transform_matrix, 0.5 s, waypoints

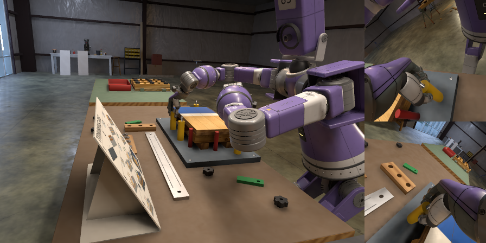R 546 -357 111, 0 -1 -100, 51 -86 1, 23, tips 15 28 124, 24 67 125, 6 66 125, -10 43 56. L 266 -70 112, -1 0 -100, 50 86 0, 23, tips 16 -28 124, 24 -67 125, 6 -66 125, -10 -43 56. Base. Camera 551 912 450, -4 -96 -28, -100 2 6
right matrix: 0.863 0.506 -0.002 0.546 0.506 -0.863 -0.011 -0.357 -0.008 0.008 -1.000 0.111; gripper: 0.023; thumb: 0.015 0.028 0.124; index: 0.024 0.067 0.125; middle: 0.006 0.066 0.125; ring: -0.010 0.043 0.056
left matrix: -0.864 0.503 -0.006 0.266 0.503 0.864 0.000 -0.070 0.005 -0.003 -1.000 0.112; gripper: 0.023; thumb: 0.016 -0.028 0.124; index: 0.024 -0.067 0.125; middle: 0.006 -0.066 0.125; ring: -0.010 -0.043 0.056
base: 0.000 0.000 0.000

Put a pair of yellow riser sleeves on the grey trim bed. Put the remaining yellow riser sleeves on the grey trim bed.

right matrix: 0.863 0.506 -0.001 0.546 0.506 -0.863 -0.010 -0.357 -0.006 0.008 -1.000 0.106; gripper: 0.008; thumb: 0.016 0.036 0.122; index: 0.023 0.062 0.124; middle: 0.006 0.062 0.124
left matrix: -0.865 0.503 -0.004 0.267 0.503 0.865 -0.001 -0.070 0.003 -0.003 -1.000 0.107; gripper: 0.009; thumb: 0.016 -0.036 0.122; index: 0.023 -0.063 0.124; middle: 0.006 -0.064 0.124
